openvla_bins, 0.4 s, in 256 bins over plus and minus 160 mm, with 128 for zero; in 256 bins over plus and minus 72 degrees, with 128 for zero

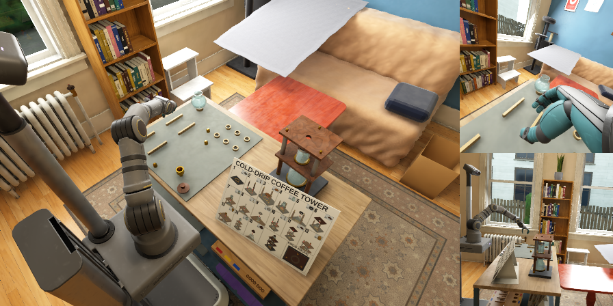R -309 -199 1334, -38 41 83, 54 -63 56, 40, tips 12 13 105, 18 65 105, 4 66 106. Base. Camera 1063, -1 -66 -75

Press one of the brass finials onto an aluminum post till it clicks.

181 111 156 135 115 132 125 128 128 128 128 128 128 128 128 128 128 128 128
